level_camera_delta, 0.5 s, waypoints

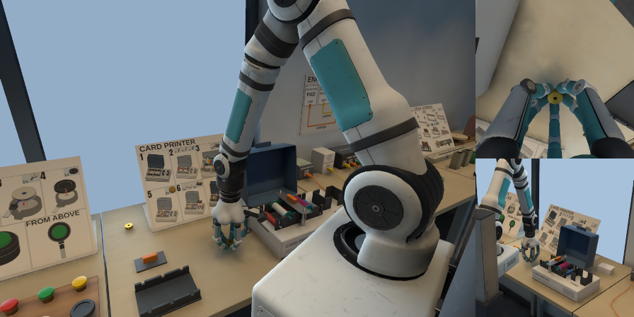R -18 521 636, 0 100 0, -99 0 -14, 20, tips 0 -18 146, 18 -6 146, 12 15 146, -11 14 147, -16 -5 147. Base. Camera 567, 0 37 93, 100 -1 0

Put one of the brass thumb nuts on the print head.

R602415519499430499485t500511495i485503491m490487492r511488491l515505491 B500500500
